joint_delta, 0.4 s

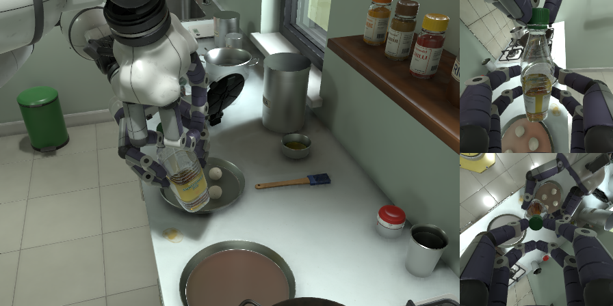R joints 141 -9 -124 62 -15 68 146, 665 247 1251, 5 38 -92, 9 92 38, 29, tips 30 -28 234, 29 27 234, -29 9 228, -29 -10 228. L joints -18 102 27 135 -87 25 -96, 639 307 1120, 64 -63 -44, -76 -58 -28, 65, tips 29 44 233, 29 -46 234, -29 -45 233, -29 45 233. Torso joints 556. Camera 884 -407 1678, -15 80 -58, 98 19 0

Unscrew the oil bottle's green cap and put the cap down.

R497500503495499506490485t500529488i500458481m500477489r500523489 L501501500501495501502485t500476493i500539487m500539487r500461487
